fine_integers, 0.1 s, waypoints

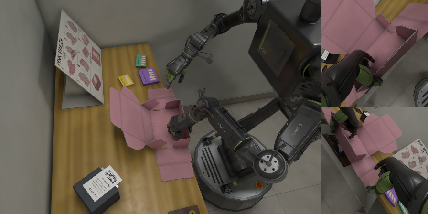R 398 -188 834, 14 1 -99, 89 44 13, 42, tips 15 8 125, 15 85 126, 6 44 74, -10 40 66, -22 39 60. L 435 52 781, -10 4 -99, -94 32 11, 40, tips 15 -10 125, 15 -85 125, 6 -44 72, -10 -40 64, -21 -39 58. Base. Camera 688 620 1680, -17 -62 -77, -97 23 4
39763,-18763,83415,15911,25687,1281,4159,1544,789,12464,1529,8546,12552,638,4350,7437,-985,4020,6644,-2168,3876,6006,43453,5215,78117,18011,-25019,-1401,3969,1525,-987,12453,1453,-8545,12493,633,-4366,7240,-987,-4045,6449,-2093,-3912,5840,0,0,0

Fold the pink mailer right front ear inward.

38320,-19319,82282,17961,23249,2100,4119,1542,778,12463,1545,8525,12584,639,4352,7490,-987,4022,6654,-2149,3877,6014,43037,5493,77404,17913,-24887,-1767,3735,1508,-1042,12457,1527,-8289,12537,635,-4371,7189,-992,-4045,6449,-2128,-3913,5753,29,-22,-2
